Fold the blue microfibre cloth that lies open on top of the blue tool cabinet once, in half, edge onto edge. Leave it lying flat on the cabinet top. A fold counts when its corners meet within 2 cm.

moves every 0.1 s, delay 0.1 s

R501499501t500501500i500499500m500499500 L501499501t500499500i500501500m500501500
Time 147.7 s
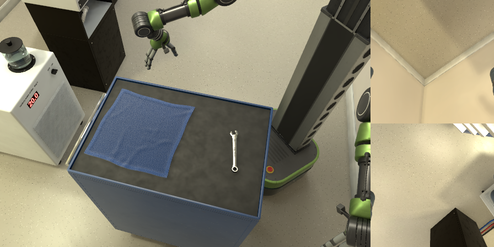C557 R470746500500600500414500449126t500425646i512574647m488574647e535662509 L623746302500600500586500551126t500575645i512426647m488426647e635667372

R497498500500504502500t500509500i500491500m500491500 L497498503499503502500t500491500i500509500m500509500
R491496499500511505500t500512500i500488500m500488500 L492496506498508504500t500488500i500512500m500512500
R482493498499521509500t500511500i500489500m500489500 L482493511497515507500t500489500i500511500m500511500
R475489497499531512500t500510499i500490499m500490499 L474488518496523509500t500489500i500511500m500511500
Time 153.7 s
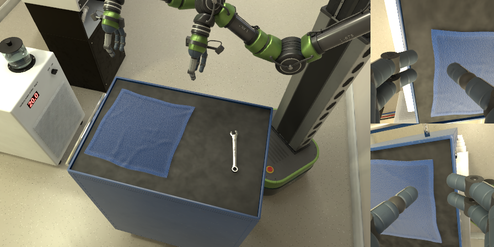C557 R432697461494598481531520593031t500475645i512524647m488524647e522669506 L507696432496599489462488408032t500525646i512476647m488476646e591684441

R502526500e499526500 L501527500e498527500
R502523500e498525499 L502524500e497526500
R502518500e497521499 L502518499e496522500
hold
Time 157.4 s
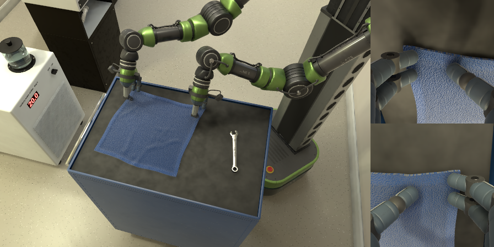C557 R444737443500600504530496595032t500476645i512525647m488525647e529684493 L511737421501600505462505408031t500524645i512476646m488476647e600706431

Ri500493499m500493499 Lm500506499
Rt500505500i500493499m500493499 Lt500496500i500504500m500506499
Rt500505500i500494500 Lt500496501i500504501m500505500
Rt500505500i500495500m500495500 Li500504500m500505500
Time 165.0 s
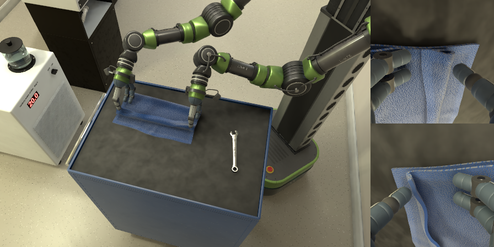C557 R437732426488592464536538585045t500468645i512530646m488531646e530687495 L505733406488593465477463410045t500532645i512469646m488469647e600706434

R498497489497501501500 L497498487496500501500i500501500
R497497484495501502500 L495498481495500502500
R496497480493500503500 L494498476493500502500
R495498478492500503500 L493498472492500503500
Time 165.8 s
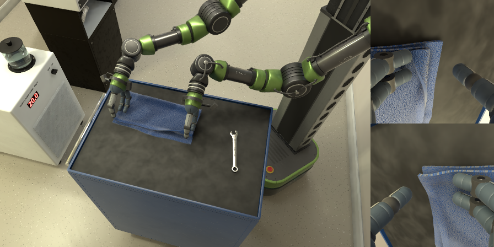C557 R433732415484586452534550579044t500469645i512530646m488530646e527681491 L500731393485587453479450416044t500531645i512470646m488470646e599705431

R501476497 L501477495
R503465505 L504466504
R505457514501500499500 L508458512501500499500
R506453524504500498500 L512454521504500498500
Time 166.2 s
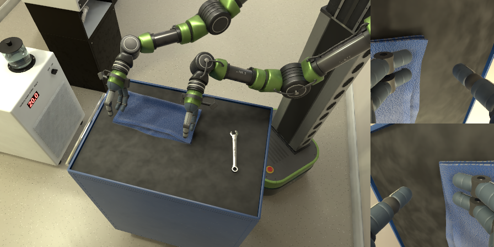C557 R432724414482585450534553578044t500469645i512530646m488530646e527681491 L500724391483585450480448417044t500531645i512470646m488470646e598704430

R506453533507500497500 L517455529507500498500
R507457541509500497500 L521458536508500497500
R509463547509500497500 L523463542509500497500
R510469551508500497500 L525468545508500497500
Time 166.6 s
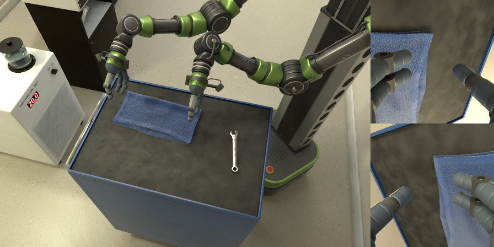C557 R434710424485589456535546582044t500469645i512530646m488530646e528684494 L505710400485589456479454414044t500531645i512470646m488470646e597703433

R509475549507500498500 L524475544507500498500
R508481542506500498500 L522482537506500498500
R507488530 L516489526
R504493517503500499500 L510494514
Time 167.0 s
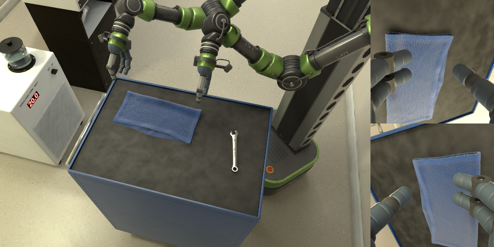C557 R437702440487592463536539585044t500469645i512530646m488530646e528687500 L512702414487592463477461411044t500531645i512470646m488470646e596702438

hold
L503499501501500499500
L502499500
hold
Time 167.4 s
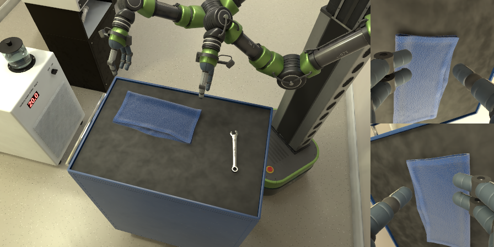C557 R437701442488593465536537585044t500469645i512530646m488530646e528687501 L514701416488593465477463410044t500531645i512470646m488470646e597702439

hold
hold
hold
hold
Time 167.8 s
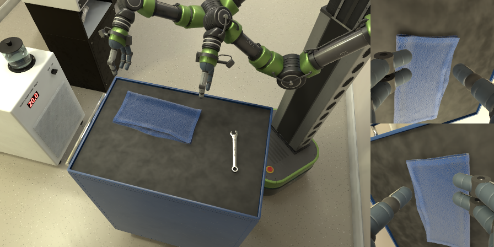C557 R437701443488593465536537585044t500469645i512530646m488530646e528687501 L514701417489593465477463410044t500531645i512470646m488470646e596702439

hold
hold
hold
hold
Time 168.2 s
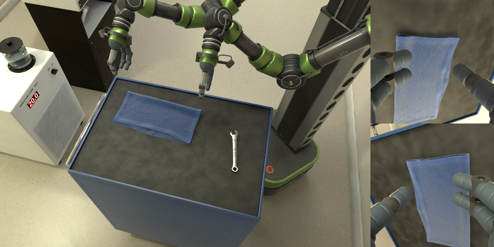C557 R437701443488593465536537585044t500469645i512530646m488530646e528687501 L514701416489593465477463410044t500531645i512470646m488470646e596702439

done
